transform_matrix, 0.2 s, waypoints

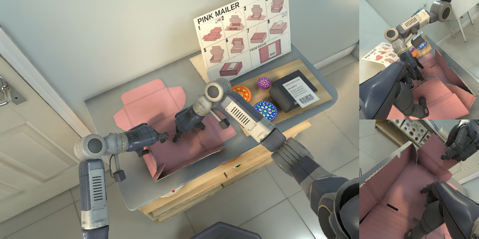R 529 -86 13, 1 1 -100, 5 100 1, 72, tips 15 -14 121, 15 102 125, 6 44 75, -10 40 66, -22 39 60. L 509 44 95, 0 -27 -96, -1 96 -27, 30, tips 16 -15 107, 16 -77 108, 6 -44 74, -10 -41 67, -22 -39 60. Base. Camera 166 83 915, 43 -17 -89, -46 -88 -6
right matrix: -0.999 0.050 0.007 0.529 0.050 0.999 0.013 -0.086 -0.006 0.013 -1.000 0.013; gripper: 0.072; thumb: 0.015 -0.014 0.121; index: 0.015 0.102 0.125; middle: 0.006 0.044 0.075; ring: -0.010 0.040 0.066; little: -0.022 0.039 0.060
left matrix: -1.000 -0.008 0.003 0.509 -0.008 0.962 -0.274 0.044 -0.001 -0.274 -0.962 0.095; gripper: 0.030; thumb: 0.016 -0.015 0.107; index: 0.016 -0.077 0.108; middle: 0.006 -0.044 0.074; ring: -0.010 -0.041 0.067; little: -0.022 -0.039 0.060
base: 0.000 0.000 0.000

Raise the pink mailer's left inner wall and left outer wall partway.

right matrix: -0.999 0.046 -0.003 0.528 0.046 0.999 0.003 -0.086 0.003 0.003 -1.000 -0.002; gripper: 0.057; thumb: 0.013 -0.008 0.123; index: 0.016 0.091 0.127; little: -0.021 0.039 0.060
left matrix: -1.000 -0.009 -0.002 0.510 -0.008 0.936 -0.351 0.029 0.006 -0.351 -0.936 0.087; gripper: 0.028; thumb: 0.016 -0.018 0.106; index: 0.016 -0.076 0.107; middle: 0.006 -0.044 0.075; ring: -0.010 -0.040 0.066; little: -0.021 -0.039 0.059
